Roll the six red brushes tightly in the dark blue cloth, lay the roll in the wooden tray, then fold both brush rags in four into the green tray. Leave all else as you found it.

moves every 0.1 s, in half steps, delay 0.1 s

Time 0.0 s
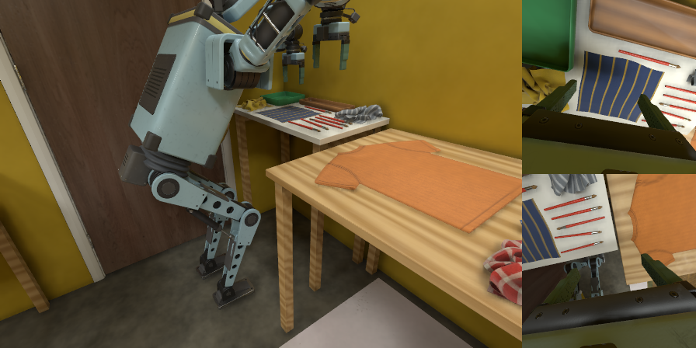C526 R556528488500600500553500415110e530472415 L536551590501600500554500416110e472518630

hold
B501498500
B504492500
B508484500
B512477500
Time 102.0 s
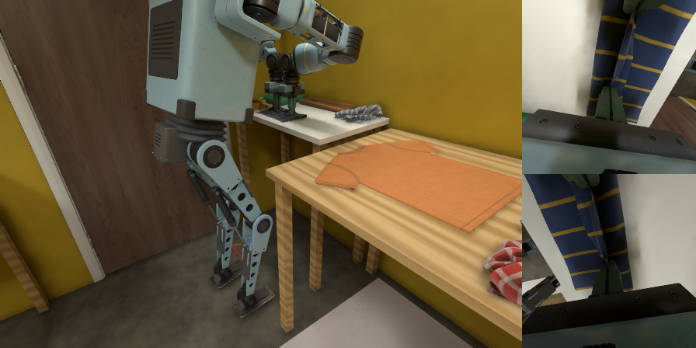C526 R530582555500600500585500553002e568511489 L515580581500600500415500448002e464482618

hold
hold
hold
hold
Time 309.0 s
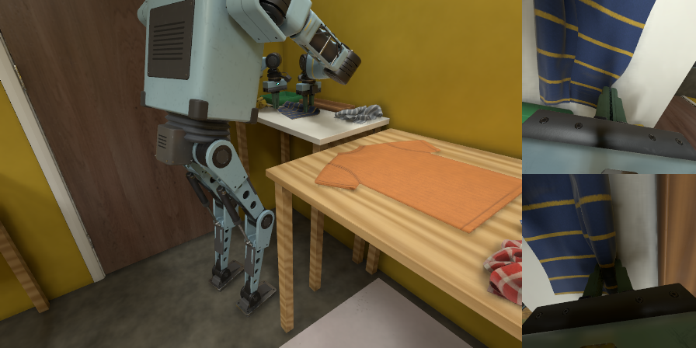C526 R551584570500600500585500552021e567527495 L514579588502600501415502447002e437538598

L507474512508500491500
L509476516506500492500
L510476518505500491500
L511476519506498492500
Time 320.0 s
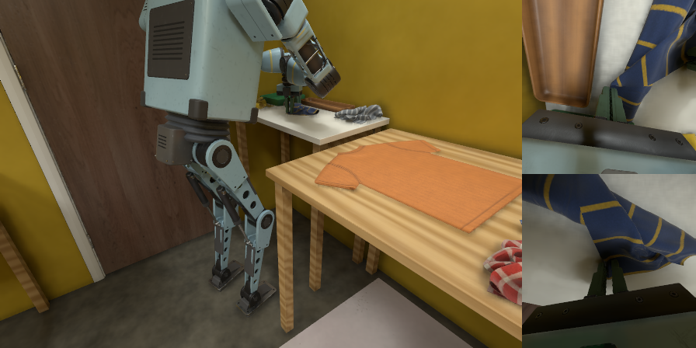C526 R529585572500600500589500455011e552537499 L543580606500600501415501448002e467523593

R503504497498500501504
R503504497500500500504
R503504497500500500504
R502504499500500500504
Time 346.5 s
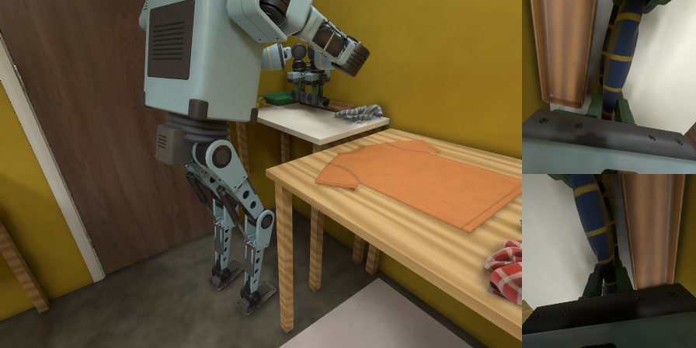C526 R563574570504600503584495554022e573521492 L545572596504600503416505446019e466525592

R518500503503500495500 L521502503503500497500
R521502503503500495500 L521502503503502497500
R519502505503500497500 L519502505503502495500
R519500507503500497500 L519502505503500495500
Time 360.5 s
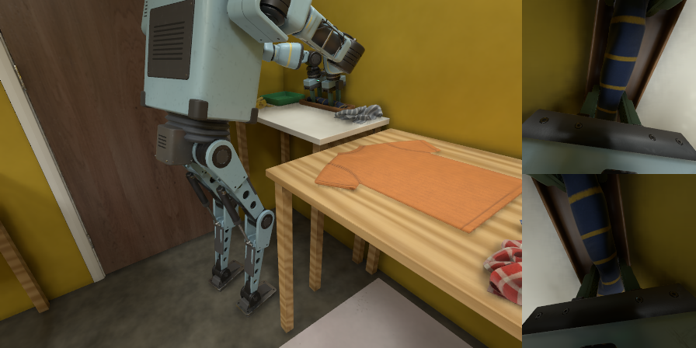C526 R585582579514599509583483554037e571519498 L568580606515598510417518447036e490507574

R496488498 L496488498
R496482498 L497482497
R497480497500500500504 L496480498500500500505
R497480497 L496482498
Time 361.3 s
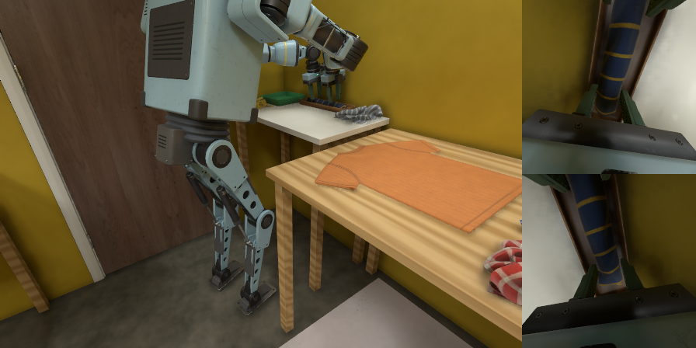C526 R584575579514599509583483554044e573517497 L566573605515598510417518447044e483512582

R493482495 L495482497
R491484495502500499500 L493484495502500499500
R491484495 L489484493
R491486492500500497500 L489486493500500497500
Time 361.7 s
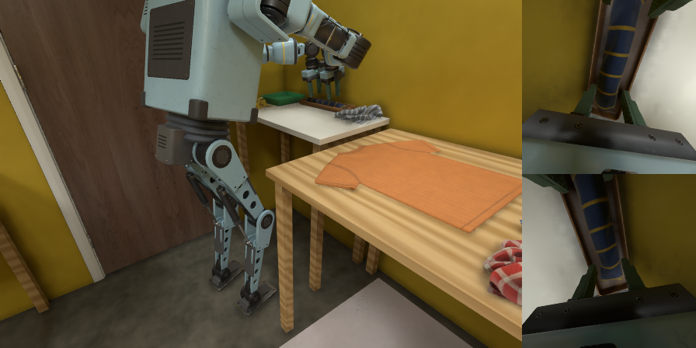C526 R582571577515598510582482554044e575515495 L565569604516598511418519447044e480514586

R491484492502500496500 L489486493500500497500
R492488494 L491488495502500499500
R495492497 L493490495502502499500e489500512
R496496498
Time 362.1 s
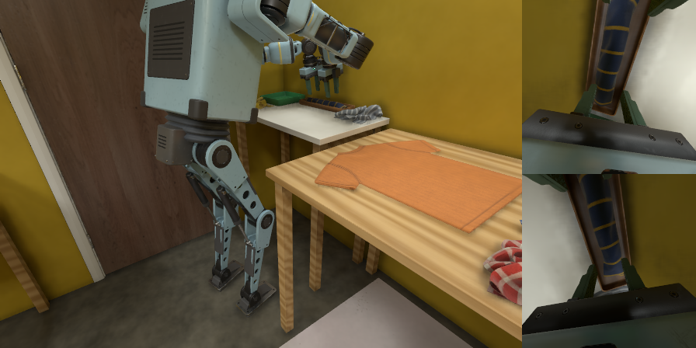C526 R581568576517598511582480553044e576515493 L563566603517598511418521447044e476516589

L500498500
hold
hold
R489494491500500500497 L489496491502500499497
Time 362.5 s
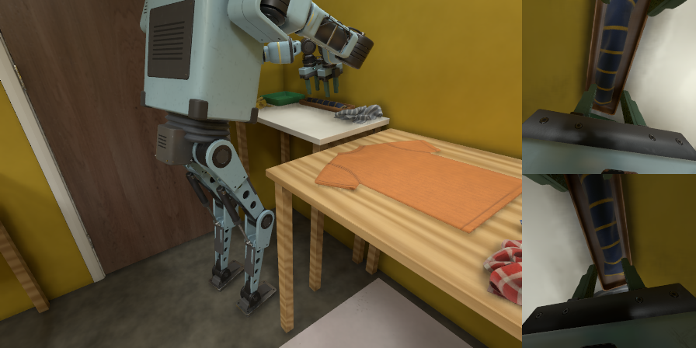C526 R580568576517598511582480553044e576515493 L563566603517598511417521447044e476516589

R475490479500500500493 L475490479502500496493
R462486467 L459488469503500495500
R451484457500500500497 L451486463503500495500
R450488450 L450490459503500495500
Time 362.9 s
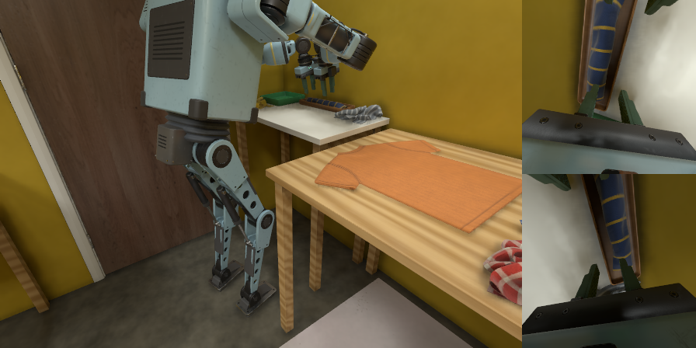C526 R574565571517598511582480553034e577516490 L556564598521597513418525448037e470521592

R452494449 L452494459503500495495
R455498446 L457498458502500496500
R457502442499500498495 L457502458503500497500
R456504441 L458504457503500497500
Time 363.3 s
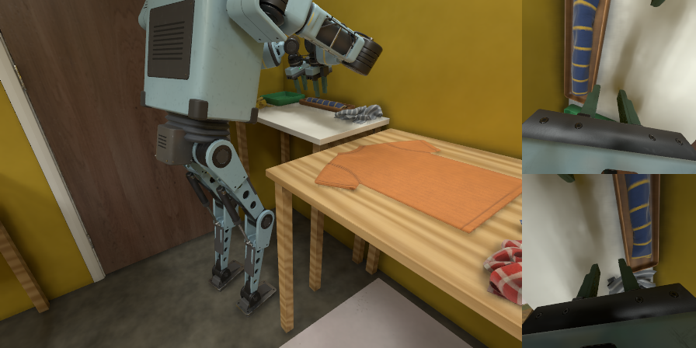C526 R563564559517598512582479553029e579519482 L546562588525596516419529449032e460529595

R456504441 L460504458502500496496
R457504442e506508466 L460504458502500496500
R458504444500500500497 L458504459503500497500
R467504455 L467502467503500497500
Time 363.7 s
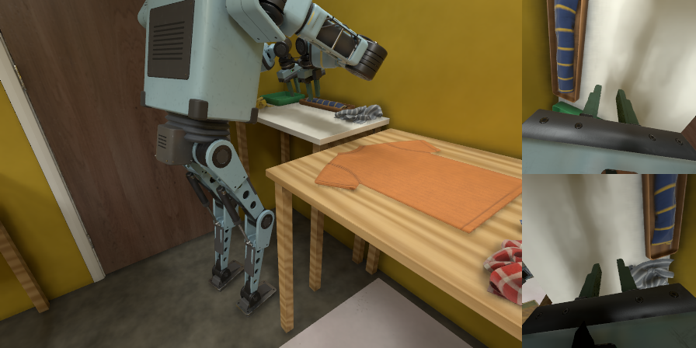C526 R553564546518598512582479553026e580522474 L537563579528594518420533449028e453534594

R476502468 L478502477
R487502485 L488502489
R496502495498500501500
L500500500
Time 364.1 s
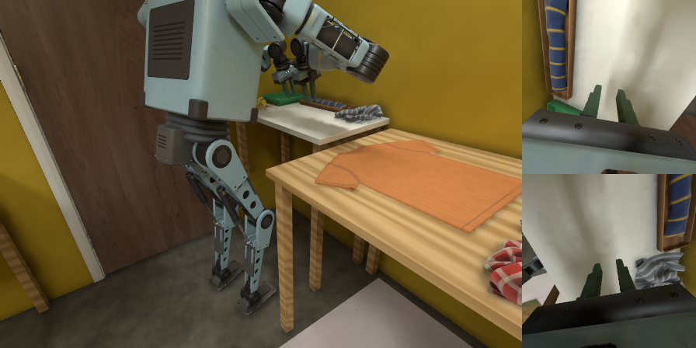C526 R549565540517598512582479553026e580524470 L532564575529594519421534450028e449537594

hold
B500500499
B497500489
B492500473
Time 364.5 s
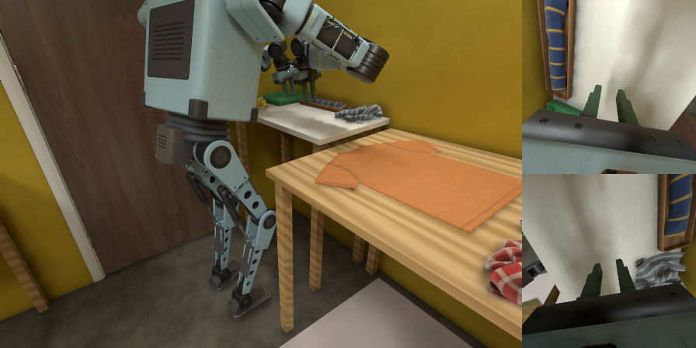C526 R549565539517598511583480552026e579524469 L533564574529594518420534450028e450537593

B487500456
B483500445
B482500442
B485500449
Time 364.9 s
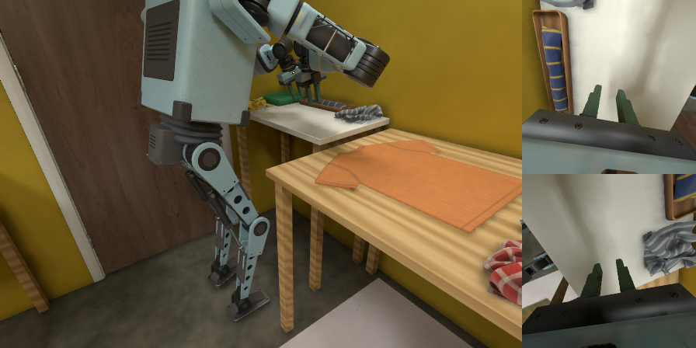C526 R550565519519598508590480539026e569524445 L540563556531594514413534463028e461537589

B489500462
B494500479
hold
hold
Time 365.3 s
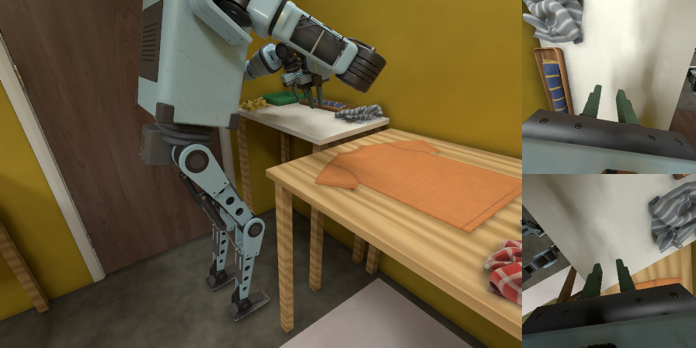C526 R550565510519598507592479532026e563524435 L542563547532594511411534470028e466537586

hold
hold
hold
R513502500498498501500
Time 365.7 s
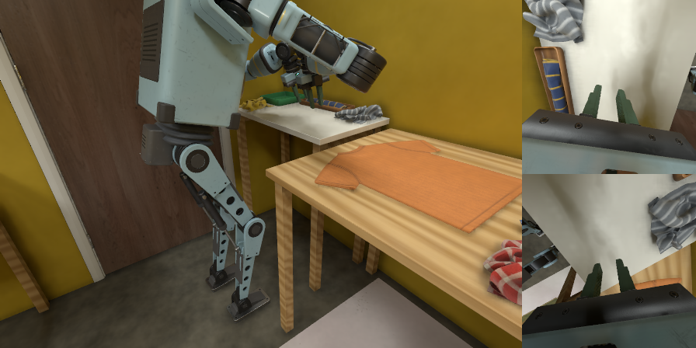C526 R550565511519598507592480532026e564524435 L542563548532594511411534470028e466537586

R528504502498494504500
R544504502498490504500
R557506502497488505497
R562506503498488507500
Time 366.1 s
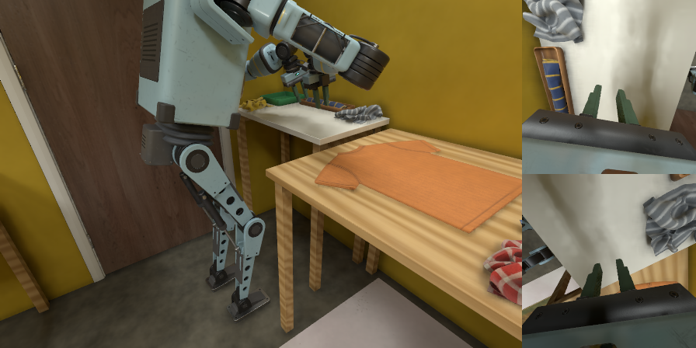C526 R557566511516598506591483538026e565522433 L542563548532594511411534470028e466537586

R562506503498488507500
R561506501498486507500
R561506501497486505500
R562506503497488505500
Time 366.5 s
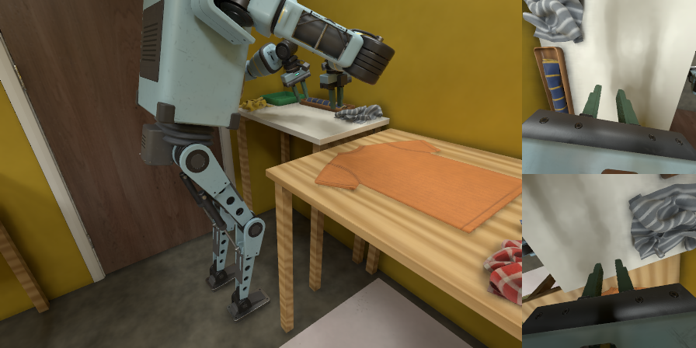C526 R573567511510599505587489548023e567517432 L542563548532594511411534470028e466537586

R561510504496488508500
R556518505496492508500
R555524506497496505500
R552532509497498505500
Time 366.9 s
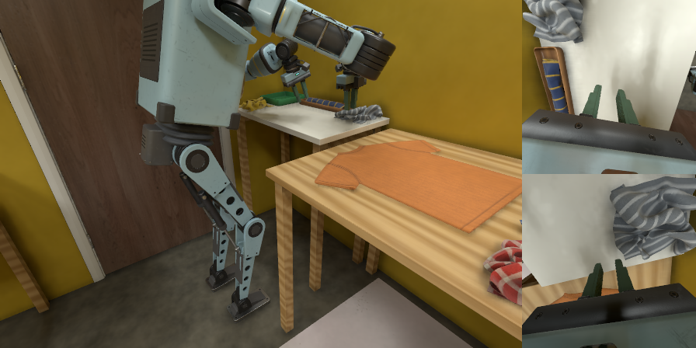C526 R584571512504600503585495553023e568516434 L542563548532594511411534470028e466537586

R549534509497500505497
R539528509497500505500
R526520507
R514510501
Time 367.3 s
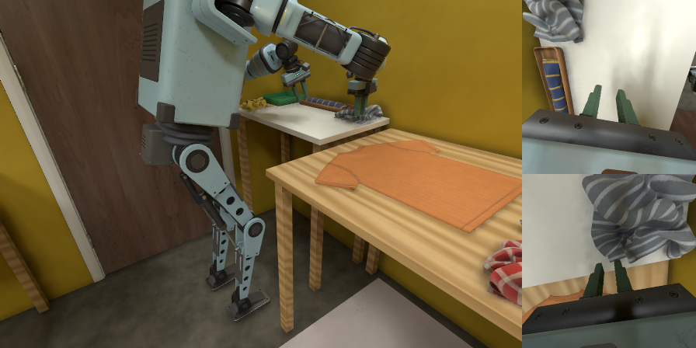C526 R594578513500600500584500554020e567516442 L542563548532594511411534470028e466537586

R504504499
hold
hold
R500504500
R500510500
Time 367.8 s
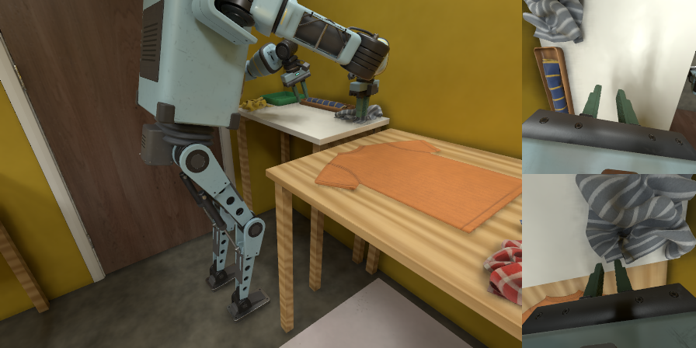C526 R595578513500600500584500554020e567517442 L542563548532594511411534470028e466537586

R498516501
R501520502
R501522502
R498520501
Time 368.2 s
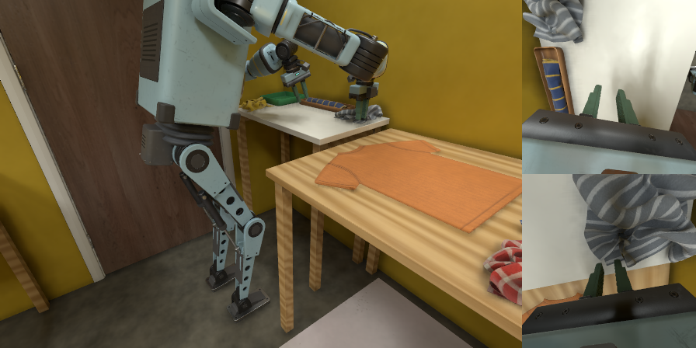C526 R595582513500600500584500554020e566518443 L542563548532594511411534470028e466537586

R498516501
R500512500
R500506500
R500502500
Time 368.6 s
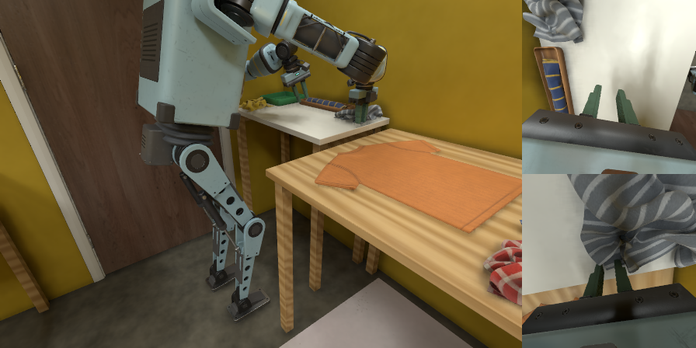C526 R595585514500600500584500554020e566519443 L542563548532594511411534470028e466537586

hold
hold
R500502500
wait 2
R500502500498500501497
hold
R500502500500500500495
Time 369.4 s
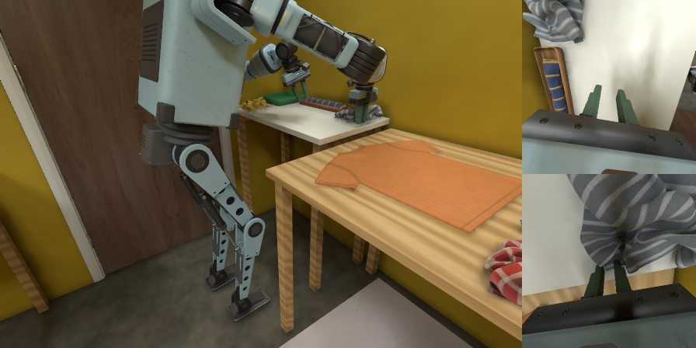C526 R595585514500600500584500554017e566519443 L542563548532594511411534470028e466537586

hold
hold
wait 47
R500502500500500500495
hold
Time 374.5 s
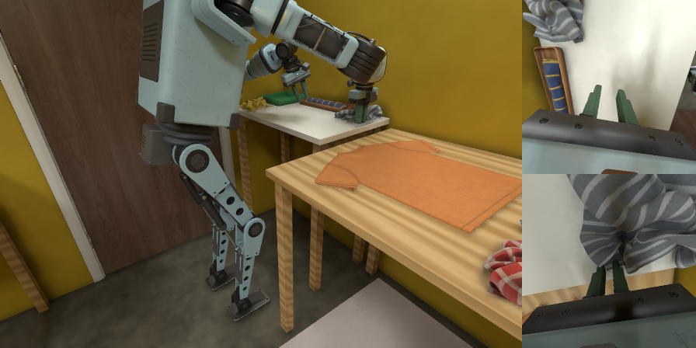C526 R595585514500600500584500554014e566519443 L542563548532594511411534470028e466537586

R500504500500500500497
hold
R499504498498500501497
hold
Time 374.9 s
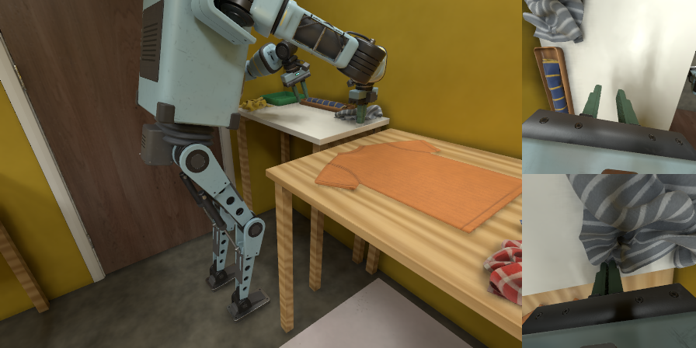C526 R595585514500600500584499554003e566519443 L542563548532594511411534470028e466537586

hold
R499504498500500500504
hold
hold
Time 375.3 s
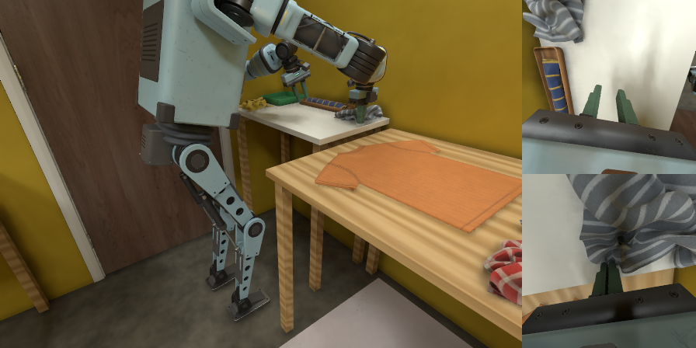C526 R595585514500600500584500554002e566519443 L542563548532594511411534470028e466537586

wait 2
R497494497
R492482494
R488466489
R483458483
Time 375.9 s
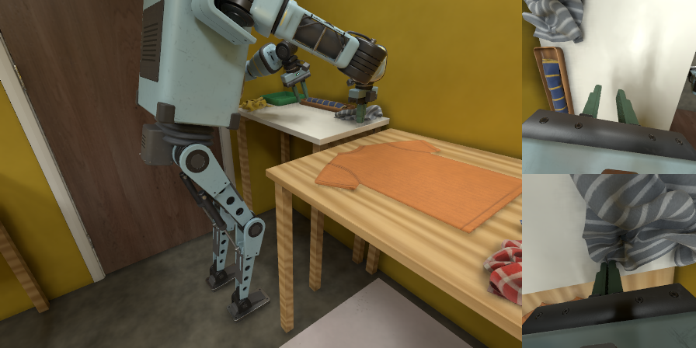C526 R594583513500600500584500554002e566519442 L542564548532594511411534470028e466537586

R478460480502500499500e510482465
R474464478500500497500
R471468475500500497500
R470470473503500497500
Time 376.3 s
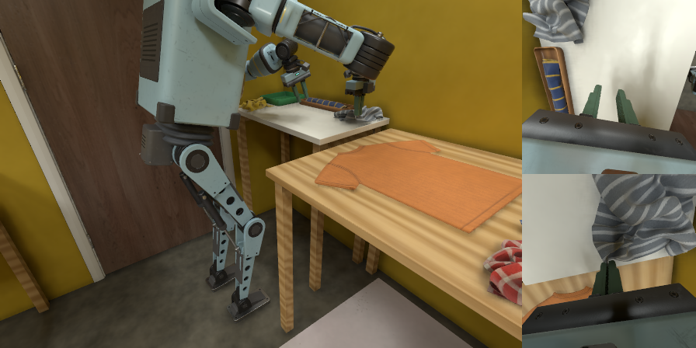C526 R590575509502600501584498554002e568516435 L542563548532594511411534470028e466537586

R468472472503500497500
R468472472502500496500
R468474474
R465476474502500499500
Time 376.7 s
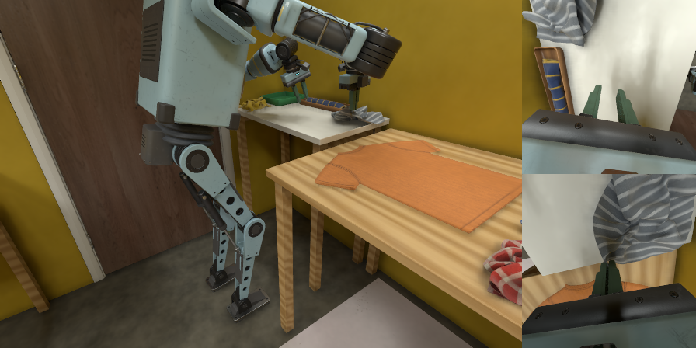C526 R583568503505600503584495554002e568514426 L542563548532594511411534470028e466537586

R463478474502500496500
R461484472503500495500
R460488474503500495500
R459490477503500495500
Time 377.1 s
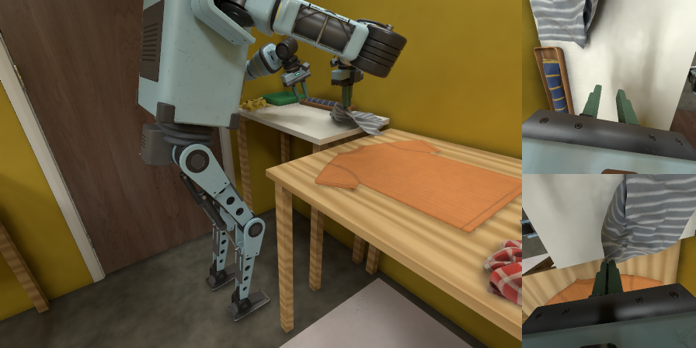C526 R574563497508600505584491553002e567513418 L542563548532594511411534470028e466537586

R459490477503500495500
R458492475502500496500
R458490475503500497500
R458492475505500496500
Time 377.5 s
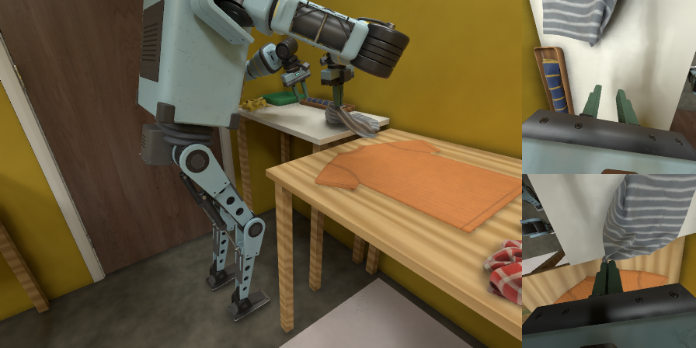C526 R565561492512599507584486553002e565512412 L542563548532594511411534470028e466537586

R468494480502500496500
R477494488500500497500
R489496493
R496500498
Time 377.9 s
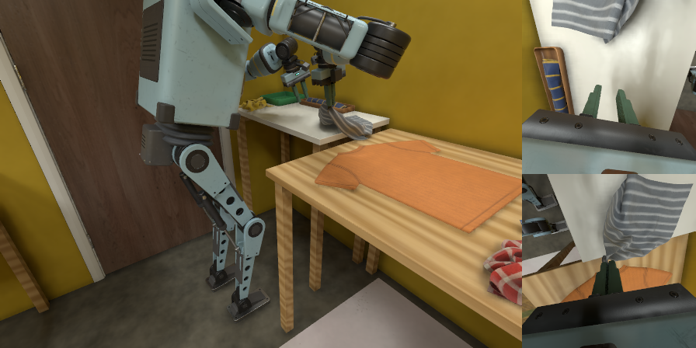C526 R558559488515599509583483553002e564512408 L542563548532594511411534470028e466537586

hold
hold
R500494500502500499500
R500484500
R500474500502500496500
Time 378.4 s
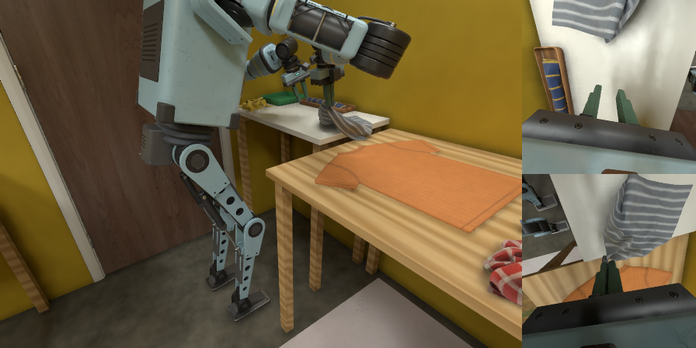C526 R557558488515598510583482553002e564512408 L542563548532594511411534470028e466537586

R498470501502500496500
R497468503502500496500
R498466504502500496500
R500466503502500496500
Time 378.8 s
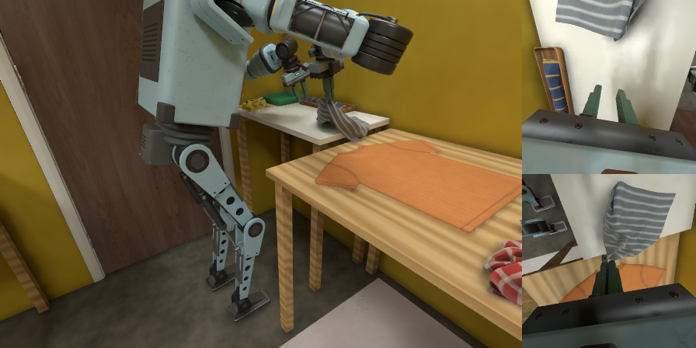C526 R557552488517598511583479552002e565510408 L542563548532594511411534470028e466537586

R498466501503500497500
R498474501503500497500
R500482500
R500490500
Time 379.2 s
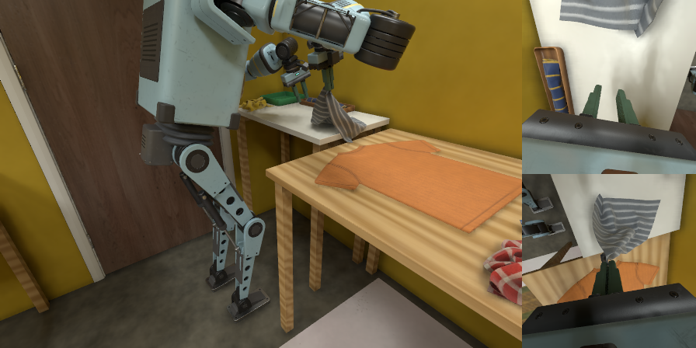C526 R557545489520597513582476552002e566508409 L542563548532594511411534470028e466537586

hold
hold
hold
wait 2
L501504489498496504500
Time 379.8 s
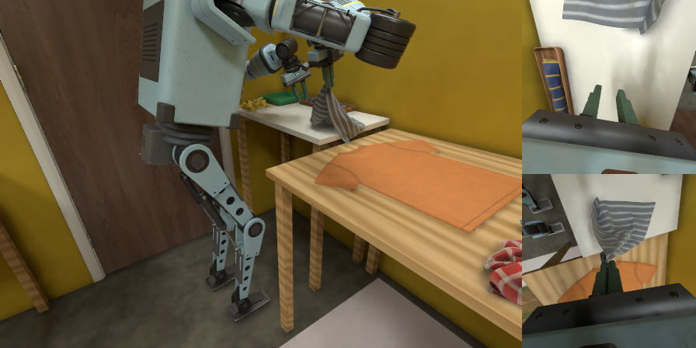C526 R557544489520597513582476552002e566507410 L542563548532594511411534470028e466537586

L499508474495492509497
L498512460492490515500
L499516452491486518500
L499518446491484521500e535496458
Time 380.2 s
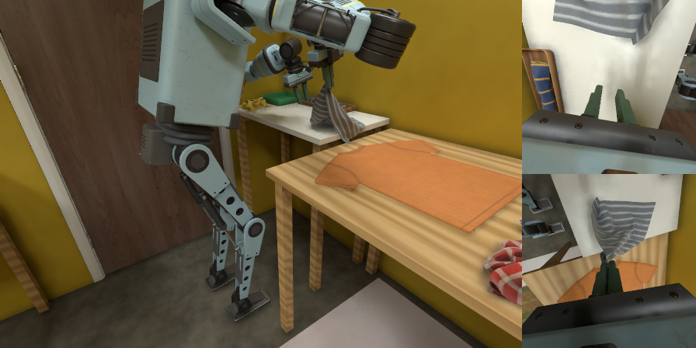C526 R557544489520597513582476552002e566507410 L542566541524597509411525463025e470538581

L499516446490486522500e537486466
L499516446491486521500e537482472
L498516447490484519497e534484472
L500512456492488515497e526486475
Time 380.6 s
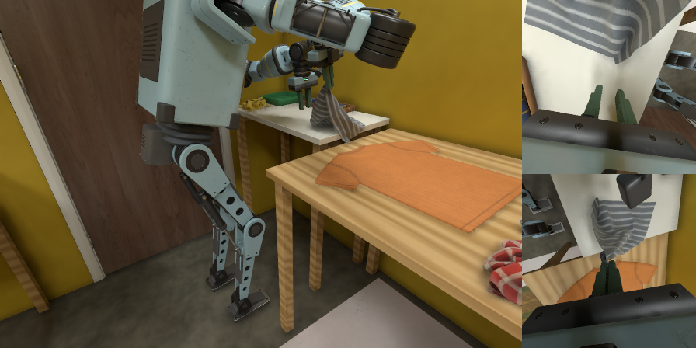C526 R557544489520597513582476552002e566507410 L542570529507600504413508451025e477536573

L500508469493492511500e517490483
L500504484
L499502496498498501500
hold
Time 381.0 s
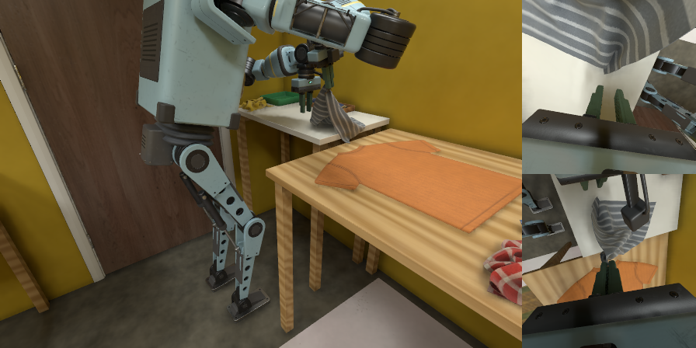C526 R557544489520597513582476552002e566507410 L542571524500600500416500446022e481534569

hold
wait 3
L504504499
L507508499500500500503e508490504
L509514498
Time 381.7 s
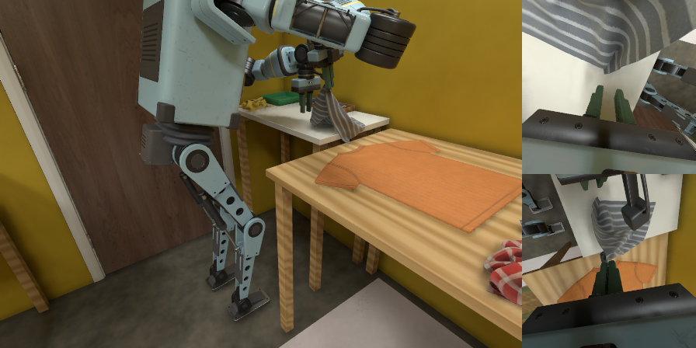C526 R557544489520597513582476552002e566507409 L542571524500600500416500446022e481534569

L512518498
L512520495
L512518495
L509520495
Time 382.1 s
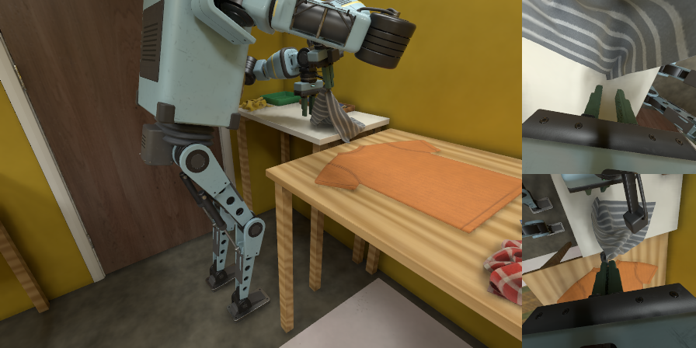C526 R557544489520597513582476552002e566507410 L544575523500600500416500446025e483533568

L509522495500500500503
L506522498
L502522499
L499518498
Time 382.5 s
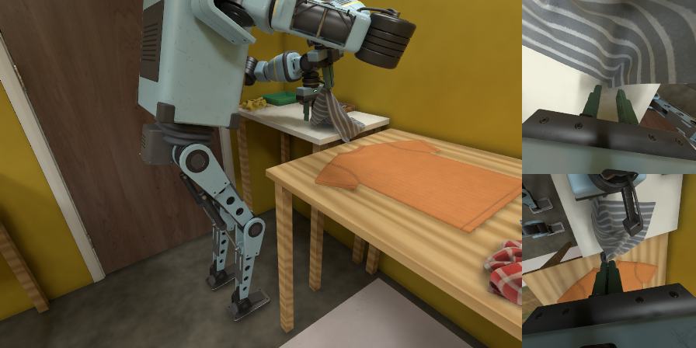C526 R557544489520597513582476552002e566507410 L546580522500600500416500446028e483533566

L500512500
hold
L500502500
hold
